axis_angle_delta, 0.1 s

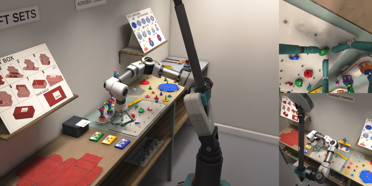R 548 111 6, 10 -26 -96, 98 -12 14, 31, tips 0 -22 167, 19 11 168, -19 11 168. Camera -229 1682 1002, 35 -84 -40, -92 -39 0

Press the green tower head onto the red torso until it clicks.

position: 0.1 0.3 2.0; rotation: 0.60 0.80 0.00 6.5; gripper: 3.2; thumb: 0.0 0.0 0.0; index: 0.0 0.0 0.0; middle: 0.0 0.0 0.0
